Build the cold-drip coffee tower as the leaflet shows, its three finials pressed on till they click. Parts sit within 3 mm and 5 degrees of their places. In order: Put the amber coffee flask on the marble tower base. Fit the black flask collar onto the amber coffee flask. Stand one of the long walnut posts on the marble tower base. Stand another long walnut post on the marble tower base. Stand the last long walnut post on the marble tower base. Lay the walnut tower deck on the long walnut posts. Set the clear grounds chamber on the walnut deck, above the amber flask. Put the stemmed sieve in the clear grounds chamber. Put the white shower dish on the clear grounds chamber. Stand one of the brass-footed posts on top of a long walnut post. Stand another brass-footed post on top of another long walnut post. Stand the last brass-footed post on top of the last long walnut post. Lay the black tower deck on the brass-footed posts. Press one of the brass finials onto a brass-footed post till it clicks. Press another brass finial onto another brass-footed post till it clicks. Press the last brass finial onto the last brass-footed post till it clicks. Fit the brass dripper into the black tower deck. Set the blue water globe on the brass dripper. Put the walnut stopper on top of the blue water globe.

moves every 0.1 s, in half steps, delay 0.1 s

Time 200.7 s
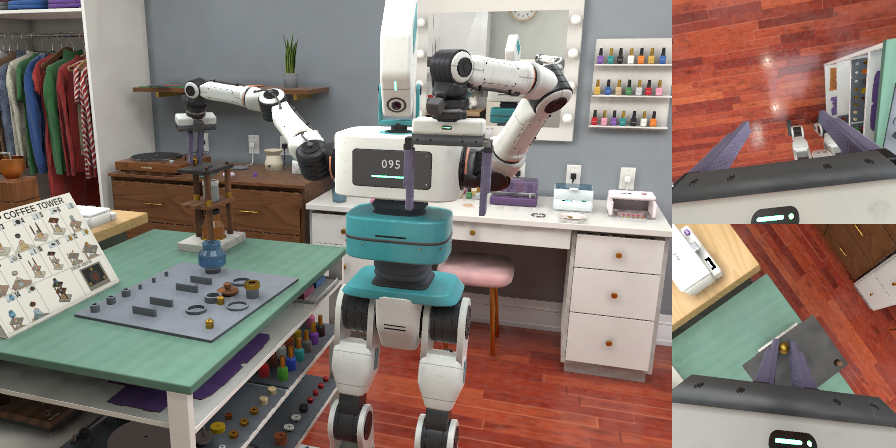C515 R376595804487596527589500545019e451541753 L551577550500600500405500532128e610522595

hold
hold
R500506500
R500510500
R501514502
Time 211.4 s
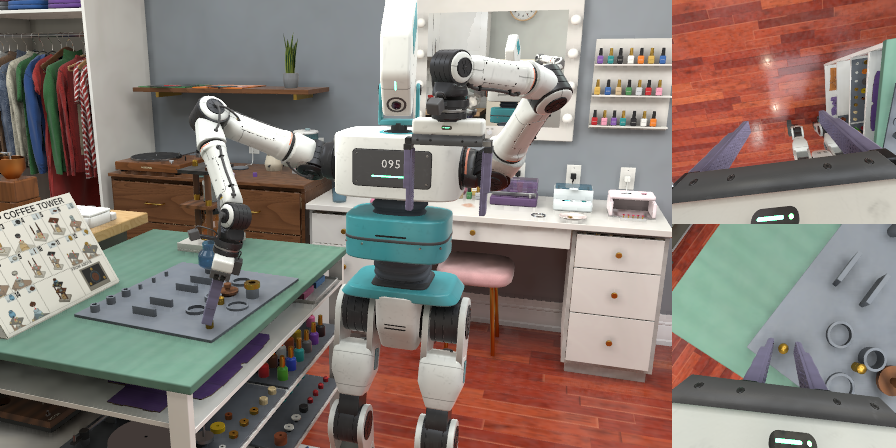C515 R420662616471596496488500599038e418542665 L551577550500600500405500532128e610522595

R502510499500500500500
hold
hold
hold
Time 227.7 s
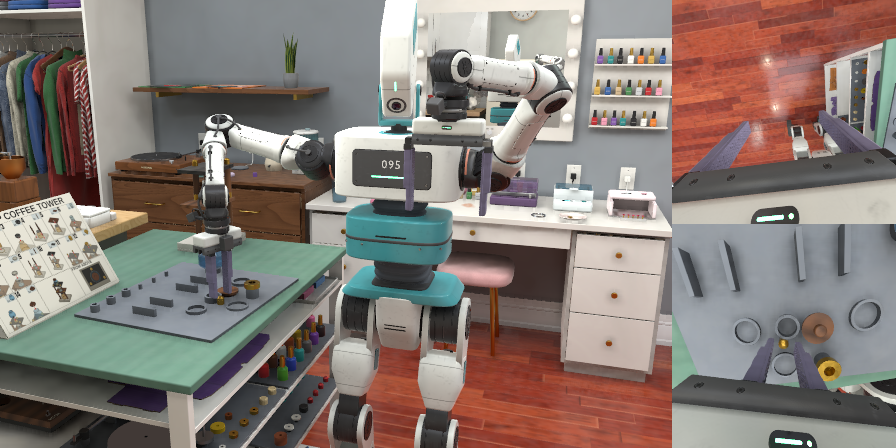C515 R422660655500600500563500578038e415558721 L551577550500600500405500532128e610522595

R501520502
R500510500
hold
R500500500
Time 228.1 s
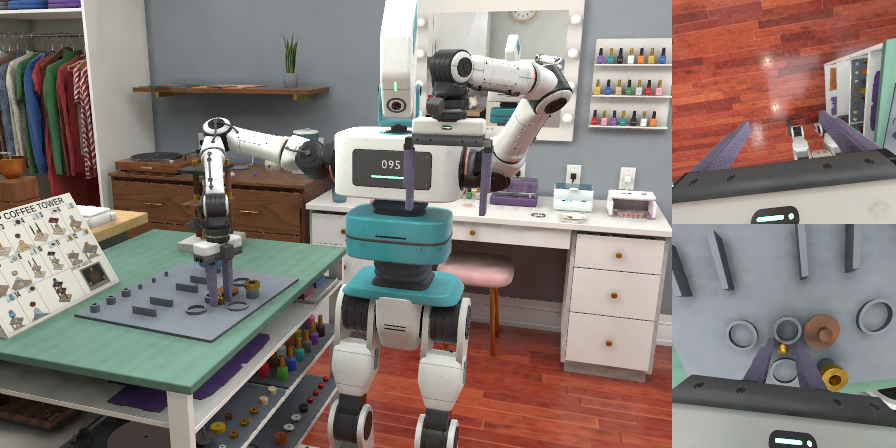C515 R422665655500600500563500578038e414560720 L552577550500600500405500532128e610522595

hold
R500500500500498500462
hold
hold
hold
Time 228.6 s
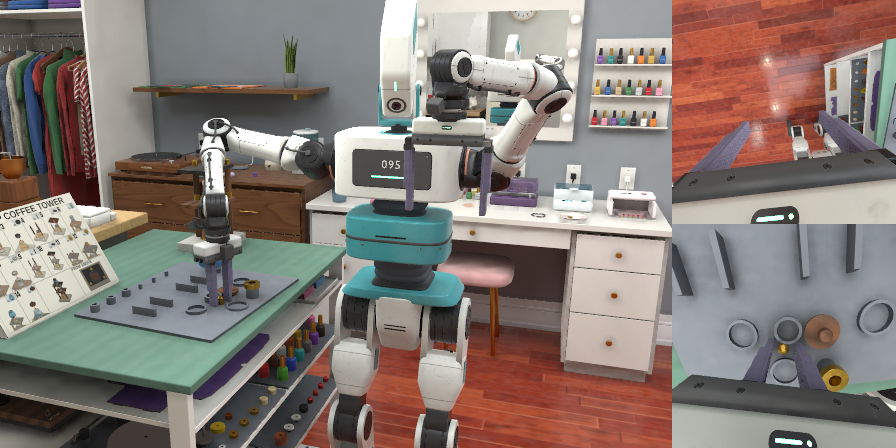C515 R422665655500600500562500578038e414560720 L552577550500600500405500532128e610522595

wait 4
R498500501
R498498501
R498484501
R498468501
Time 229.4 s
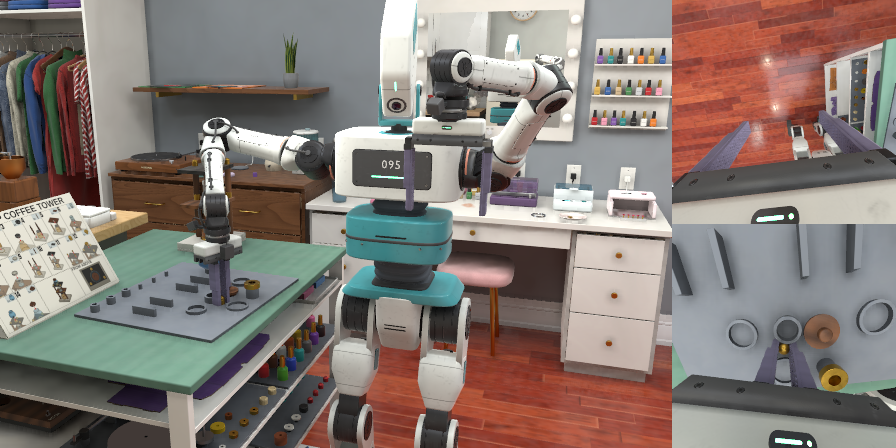C515 R422665655500600500562500578019e414560720 L552577550500600500405500532128e610522595

R495446504500502500500
R486428509500506500500
R476418521500512500500
R463414534500518500500
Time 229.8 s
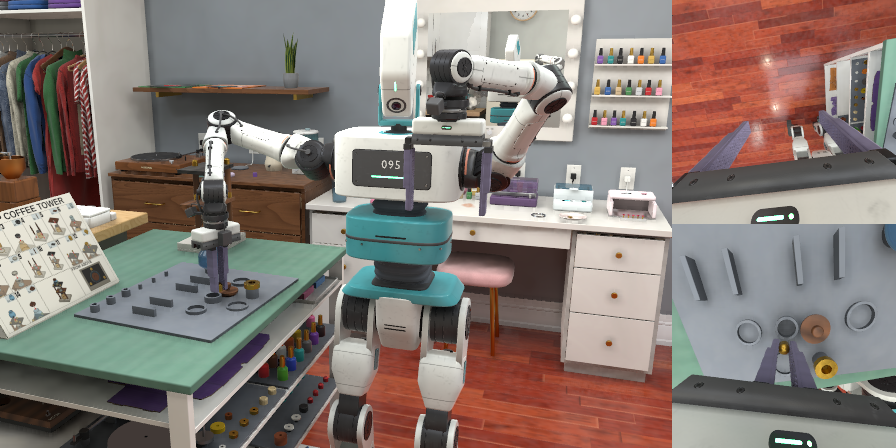C515 R421656656500600500563500577019e417554724 L551577550500600500405500532128e610522595

R454418544500522500500
R449422549502524499500
R451426555502524499500
R453430561500526500500
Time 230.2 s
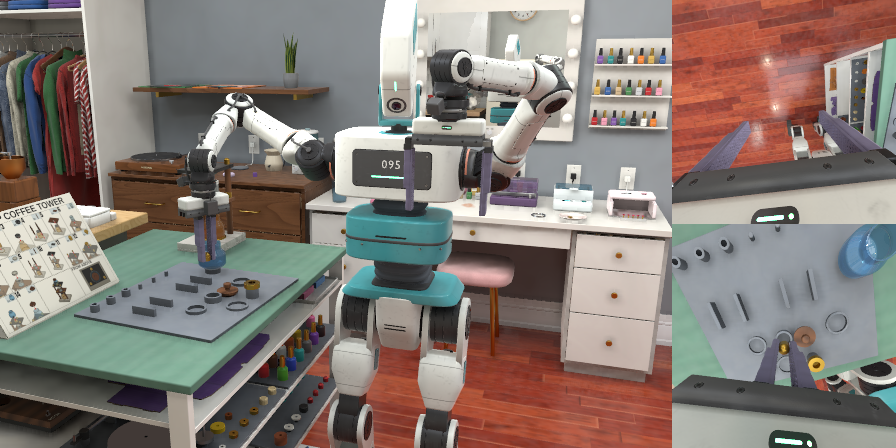C515 R410635665500600500575500566019e428542734 L552577550500600500405500532128e610522595

R455434566500526500500
R458442568502524499500
R464456561502522499500
R472470552502520499500
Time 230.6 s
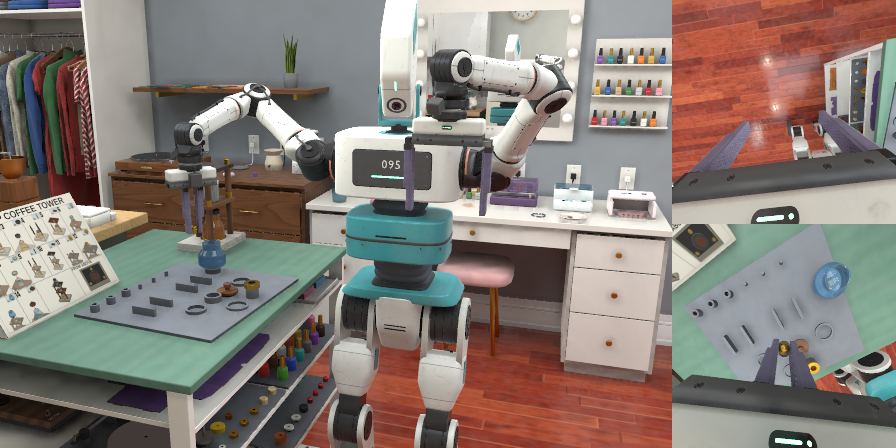C515 R400621679500600499587500550019e439536741 L552577550500600500405500532128e610522595

R483488538502512499500
R491502522501506502500
R495504510501504502500
hold
